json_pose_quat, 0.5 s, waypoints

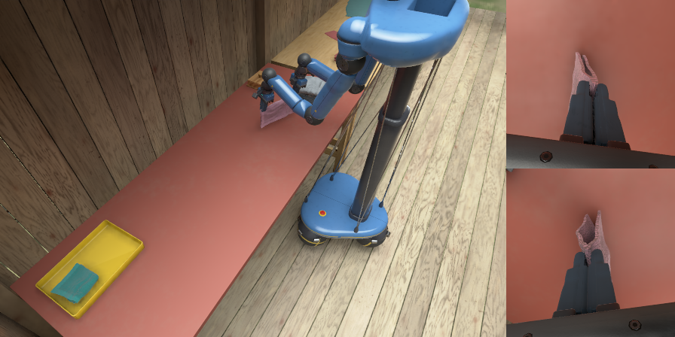R 451 -76 946, 16 8 -98, -91 40 -12, 4. L 541 134 945, 16 2 -99, 91 -40 14, 6. Base. Camera -253 1422 2055, 39 -57 -73, -84 -54 -3
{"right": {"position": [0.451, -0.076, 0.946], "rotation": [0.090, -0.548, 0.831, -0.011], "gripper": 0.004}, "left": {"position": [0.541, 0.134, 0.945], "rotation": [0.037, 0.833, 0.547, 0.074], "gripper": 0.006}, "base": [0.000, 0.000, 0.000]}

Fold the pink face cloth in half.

{"right": {"position": [0.391, -0.063, 0.946], "rotation": [0.087, -0.486, 0.869, 0.021], "gripper": 0.000}, "left": {"position": [0.510, 0.135, 0.945], "rotation": [0.022, 0.871, 0.484, 0.078], "gripper": 0.007}}
